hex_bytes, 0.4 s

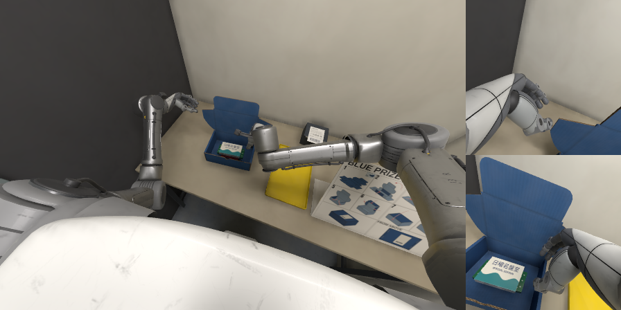R 78 563 446, -24 96 15, 37 -5 93, 49, tips 13 19 134, 25 85 135, 6 83 135, -11 83 131. L -188 516 624, 81 58 10, 12 0 -99, 30, tips 15 -28 134, 25 -74 135, 6 -74 135, -11 -74 131. Base. Head 16 57. Camera 1498, 0 84 55, 100 0 0

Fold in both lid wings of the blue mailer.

4A18BB5AF77AADB91EADF80082B8018007A88038007B58018007C8801805805800800800800B61800800800800800800800800800800800800800800800800800
